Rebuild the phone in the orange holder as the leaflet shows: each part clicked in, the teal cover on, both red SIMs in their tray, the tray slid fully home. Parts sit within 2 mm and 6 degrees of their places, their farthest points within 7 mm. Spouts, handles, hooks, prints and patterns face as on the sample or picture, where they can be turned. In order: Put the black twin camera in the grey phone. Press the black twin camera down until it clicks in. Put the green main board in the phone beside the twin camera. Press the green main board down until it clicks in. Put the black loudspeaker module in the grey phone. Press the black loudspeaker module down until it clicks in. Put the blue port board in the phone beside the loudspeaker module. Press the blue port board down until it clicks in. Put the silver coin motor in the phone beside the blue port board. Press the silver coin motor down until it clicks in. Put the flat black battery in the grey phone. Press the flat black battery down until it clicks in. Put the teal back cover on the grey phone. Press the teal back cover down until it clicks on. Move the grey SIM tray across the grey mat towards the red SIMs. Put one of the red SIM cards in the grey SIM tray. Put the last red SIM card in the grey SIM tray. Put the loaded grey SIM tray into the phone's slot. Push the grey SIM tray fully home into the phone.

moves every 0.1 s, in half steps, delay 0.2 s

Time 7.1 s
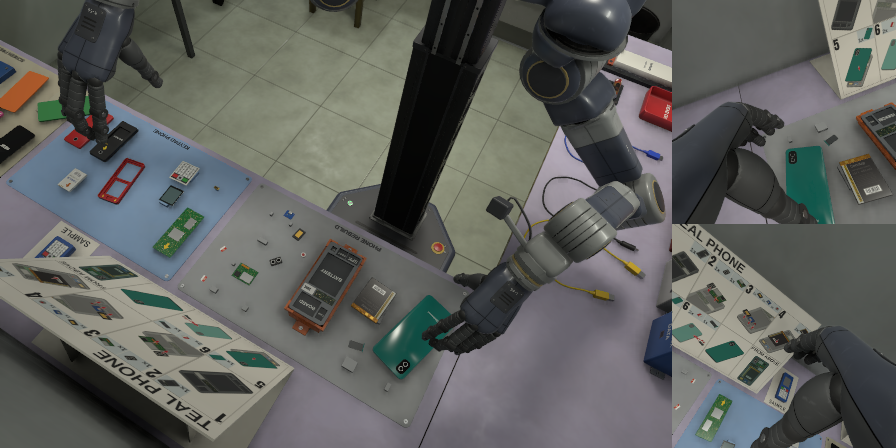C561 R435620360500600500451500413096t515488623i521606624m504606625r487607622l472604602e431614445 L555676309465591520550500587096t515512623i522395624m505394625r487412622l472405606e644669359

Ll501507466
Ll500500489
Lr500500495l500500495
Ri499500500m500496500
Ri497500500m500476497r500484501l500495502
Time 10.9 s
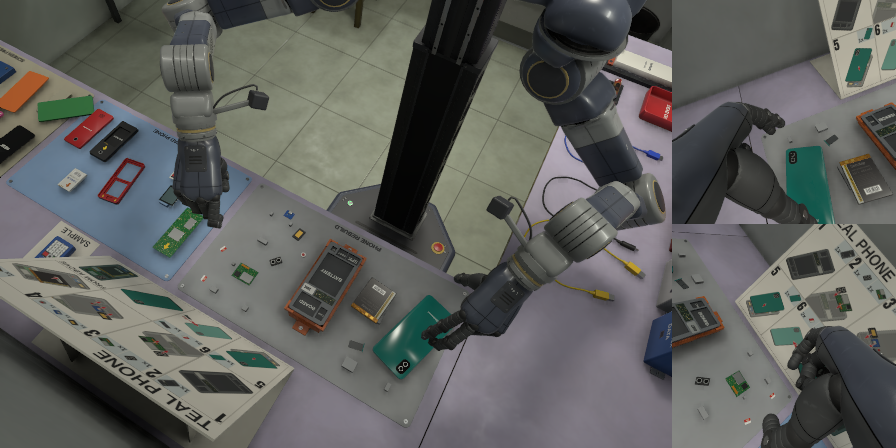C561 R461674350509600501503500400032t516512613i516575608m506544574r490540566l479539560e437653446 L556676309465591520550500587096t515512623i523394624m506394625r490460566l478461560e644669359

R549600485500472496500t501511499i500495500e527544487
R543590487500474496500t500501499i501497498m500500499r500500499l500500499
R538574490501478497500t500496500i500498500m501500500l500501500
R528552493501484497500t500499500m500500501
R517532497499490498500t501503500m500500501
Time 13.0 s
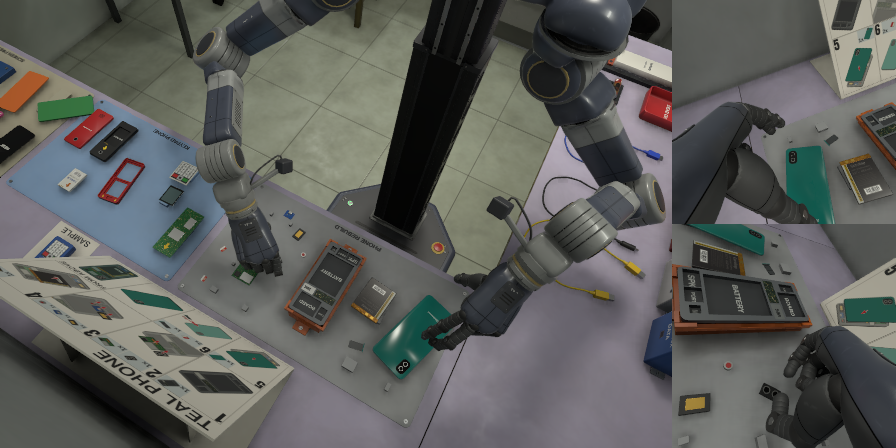C561 R480713345513599505537500407009t518530606i518564607m506543574r490540566l479539560e449670442 L556676309465591520550500587096t515512623i523394624m506394625r490460566l478461560e644669359

R504516502501500502500
R502508503
hold
R499502503
Rt500504501i500496501
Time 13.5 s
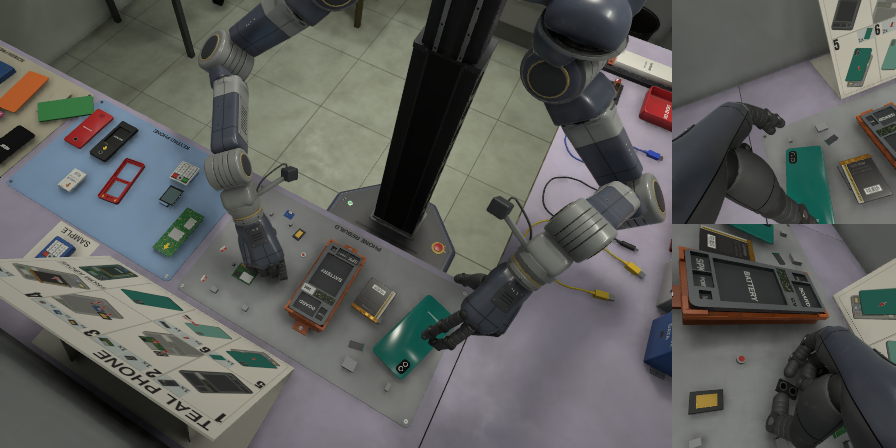C561 R482719346513599505537500407009t518530606i518564607m506543574r490540566l479539560e450672443 L556676309465591520550500587096t515512623i523394624m506394625r490460566l478461560e644669359

hold
Ri500496500
Rt500503500i501495500
Ri501495500
Rt500498500i500499500
Rt500500499i500498499m500500499r500500498l500500499
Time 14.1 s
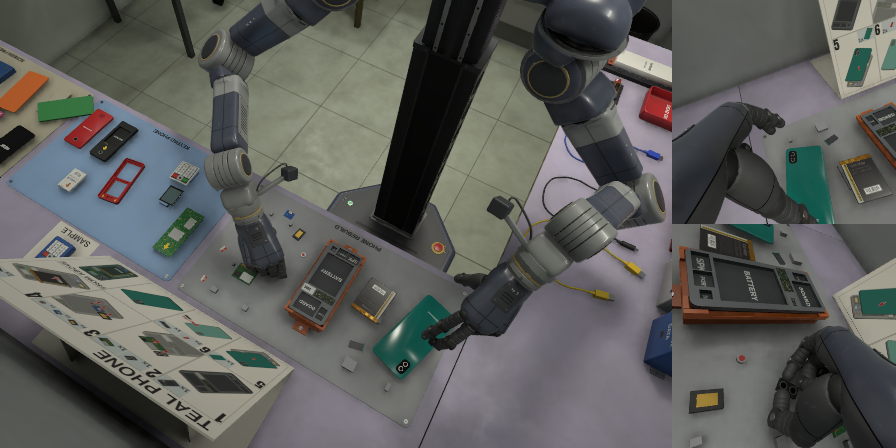C561 R481719346513599505537500407002t518534606i518559608m506543574r490540566l479539560e450672443 L556676309465591520550500587096t515512623i523394624m506394625r490460566l478461560e644669359

Rm500500497r500500497l500500497
Rt500503499i500498499
Rm500500497r500500497
Rm500500497r500500497l500500498
hold
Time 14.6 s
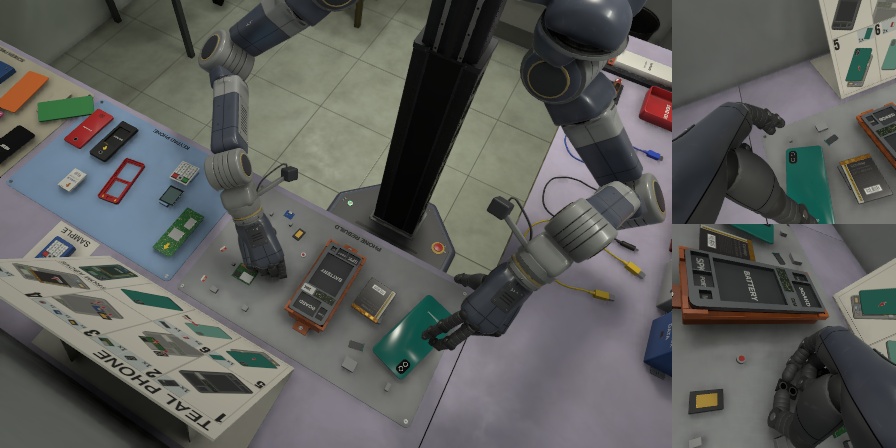C561 R481719346513599505537500407003t518533606i518559607m506543572r490540563l479540557e450672443 L556676309465591520550500587096t515512623i523394624m506394625r490460566l478461560e644669359

Rt500502499i500497499m500500497r500501498l500501498
R501500502
R501498502t500501500
R503490498500498500500
R510472490500492500500m500500501
R519454477500486500500i500498499r500500501l501499501
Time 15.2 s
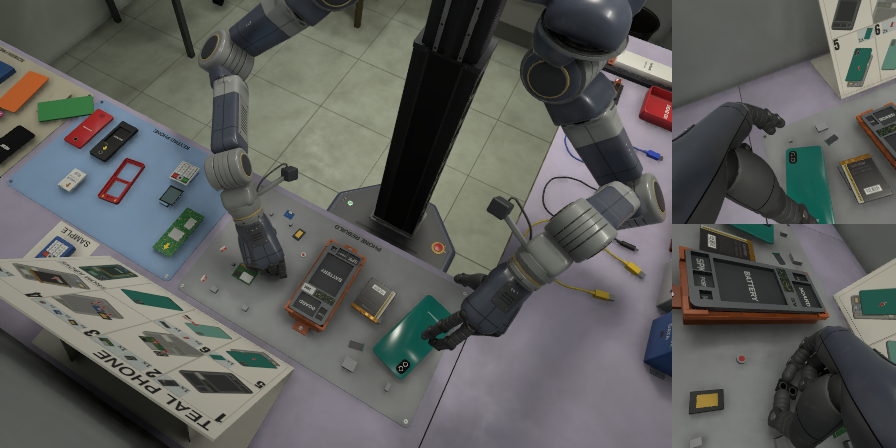C561 R482719346513599506537501407002t518533606i518559608m507543567r490541560l478541555e450672443 L556676309465591520550500587096t515512623i523394624m506394625r490460566l478461560e644669359

R532446460500474500500
R547446442500462500500m500500501
R562460427500450500500i500499500
R568480419500446500500e527454367
R566500422499448498500e545462374
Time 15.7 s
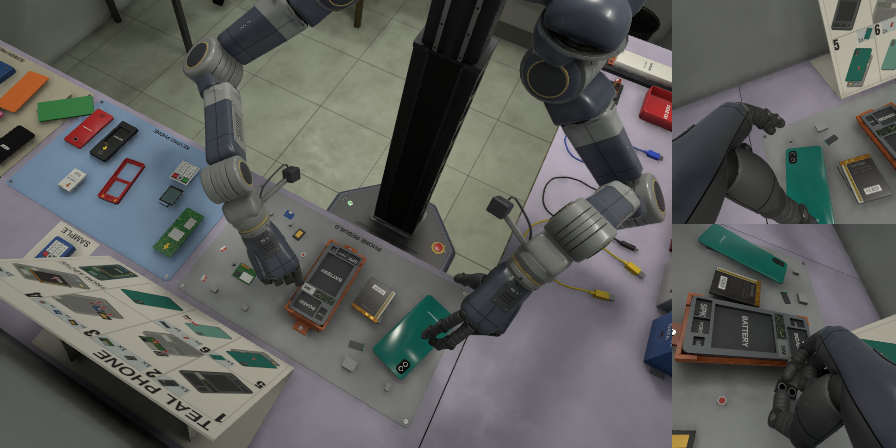C561 R490706335511599509559501419002t518533607i518558608m507543568r490541561l479540555e447665428 L556676309465591520550500587096t515512623i523394624m506394625r490460566l478461560e644669359

R558512432499454498500t500502499i500498499e558472392
R543516454498468501500m500500501e553482423
R526512473498480501500
R510506490r500500501
hold
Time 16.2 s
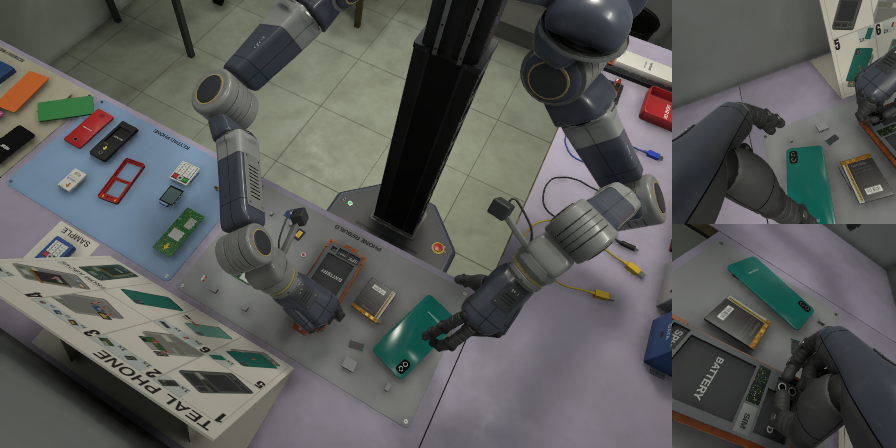C561 R505708317506599513586501449002t518533606i518558608m507543569r490541561l479540556e458655397 L556676309465591520550500587096t515512623i523394624m506394625r490460566l478461560e644669359

hold
hold
hold
hold
R499502503
R499506503497504499500l500500501
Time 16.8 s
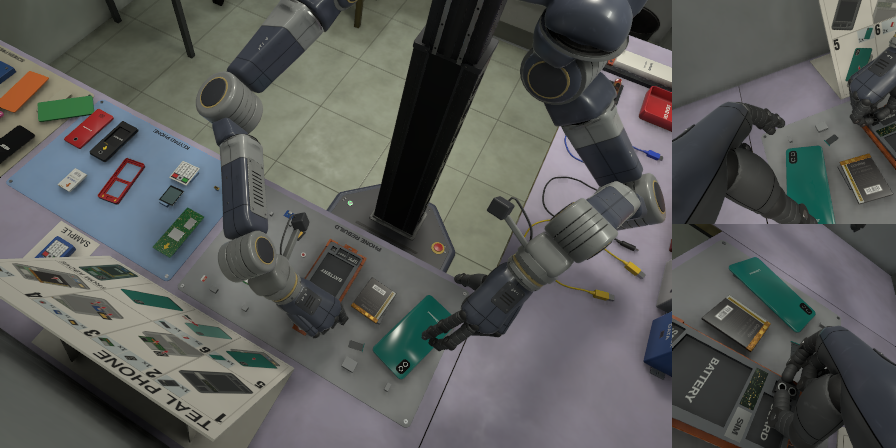C561 R506708316506599513587501451002t518533606i518558608m507543570r490541562l479540556e460655395 L556676309465591520550500587096t515512623i523394624m506394625r490460566l478461560e644669360

R501506502t500501499
R499504503500502500500t500501500
Ri500499500
Rt500499500i500501500l500500499
Rt500497500i500503500
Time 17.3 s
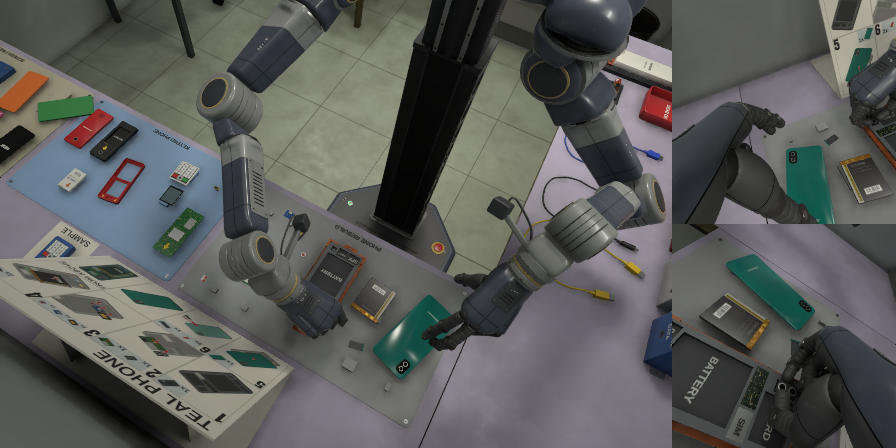C561 R506710316507599512586500449002t518533606i518558608m507543570r490541562l479540556e460656396 L556676309465591520550500587096t515512623i523394624m506394625r490460566l478461560e644669359

Rt500497501
Rt500499500
hold
hold
R501494502
R501488502
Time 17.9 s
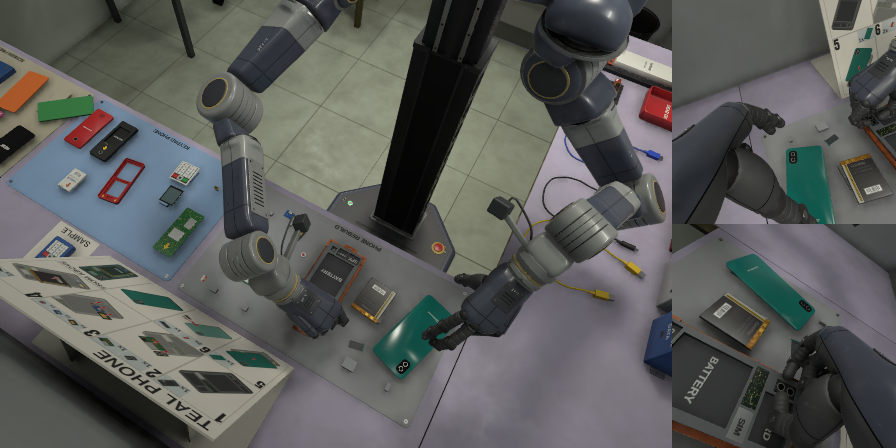C561 R506710316507599512586500449006t518531606i518561608m507543570r490541562l478540556e460656396 L556676309465591520550500587096t515512623i523394624m506394625r490460566l478461560e644669359

R503488498505500493500i500501500m500500501r500500501l500500501
R506494494513500486500m500500503r500500502l500500502
R509500492518500483500m500500504l501499502
R511504491516498484500r500500502l501499502
R507506496510500490500r500500502l500500502
